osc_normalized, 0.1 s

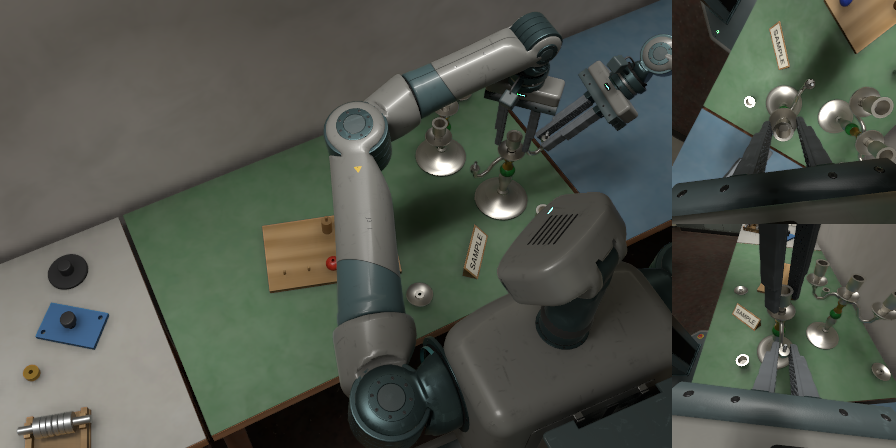R 518 -309 152, 9 76 -64, 99 -12 0, 17. L 515 -227 193, 0 0 -100, 70 72 0, 41. Base. Camera -280 407 1388, 53 -17 -83, -38 -92 -5

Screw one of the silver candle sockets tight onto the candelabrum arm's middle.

[0.000, 0.000, 0.000, 0.000, 0.000, 0.000, 1.00, 0.000, 0.000, 0.000, 0.001, 0.000, 0.338, 0.36, 0.000, 0.000, 0.000]
